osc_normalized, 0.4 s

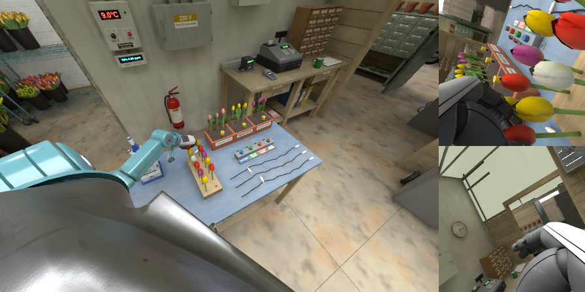R 435 -153 854, 57 79 -22, 81 -51 27, 96, tips 15 -12 123, 21 106 124, 4 106 125. L 425 487 170, 21 40 -89, -89 46 0, 22, tips 15 -28 125, 21 -64 126, 4 -64 126. Base. Head 34 49. Camera 83 44 777, 55 37 -75, 56 -83 0

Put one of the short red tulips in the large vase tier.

[0.000, 0.000, 0.000, 0.000, 0.000, 0.000, -1.00, 0.000, 0.000, 0.000, 0.000, 0.000, 0.000, 0.000, 0.000, 0.000, 0.000, -0.001, 0.077, 0.000, 0.000, 0.000, 0.88, 0.005, -0.018, -0.003, 0.000, 0.014, -0.005, 0.000, 0.006, -0.004, 0.000, 0.000, 0.000, 0.000, 0.000]
